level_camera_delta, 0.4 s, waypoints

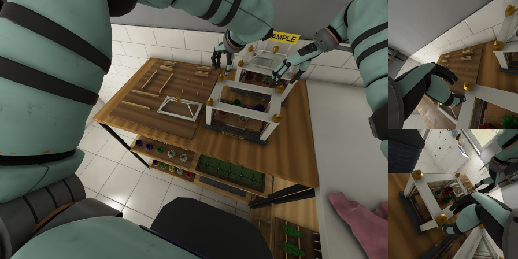R 294 311 395, 0 100 1, -100 0 3, 36, tips 12 15 105, 18 63 105, 4 64 105. L 83 297 461, 0 100 0, 53 0 -85, 36, tips 13 -15 105, 20 -63 106, 5 -63 105. Base. Head 20 47. Camera 493, -5 83 55, 100 6 0

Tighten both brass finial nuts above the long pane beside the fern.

R500500500500500500500t500500500m500500500 L506504513500469500501t500500500i500500500m500500500 B500500500 E499500
